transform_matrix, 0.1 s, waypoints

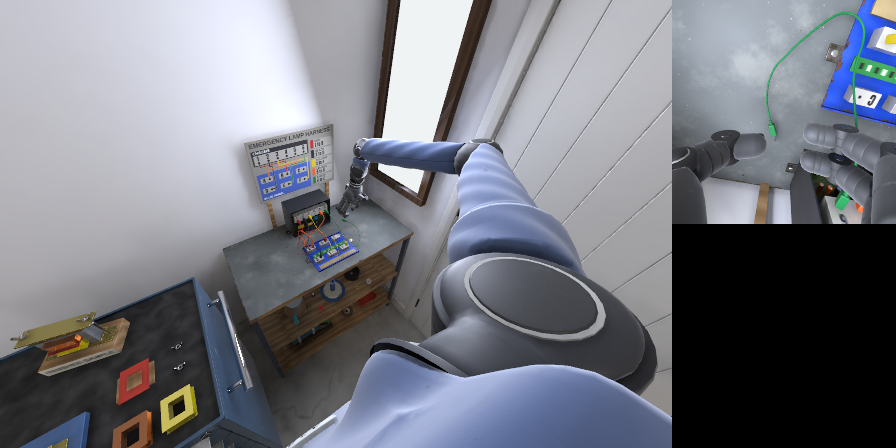R 773 -724 903, 16 3 -99, -5 100 2, 34, tips 0 -29 159, 15 28 160, -15 28 160. Base. Head -41 41. Camera 120 -66 1642, 56 -49 -67, -66 -75 0
matrix: -0.985 -0.052 0.164 0.773 -0.048 0.998 0.029 -0.724 -0.165 0.021 -0.986 0.903; gripper: 0.034; thumb: 0.000 -0.029 0.159; index: 0.015 0.028 0.160; middle: -0.015 0.028 0.160
base: 0.000 0.000 0.000
head: -0.718 0.721

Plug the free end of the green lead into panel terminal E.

matrix: -0.960 -0.274 0.058 0.796 -0.274 0.962 0.006 -0.738 -0.057 -0.010 -0.998 0.872; thumb: 0.000 -0.030 0.158; middle: -0.015 0.027 0.160
base: 0.000 0.000 0.001
head: -0.705 0.721
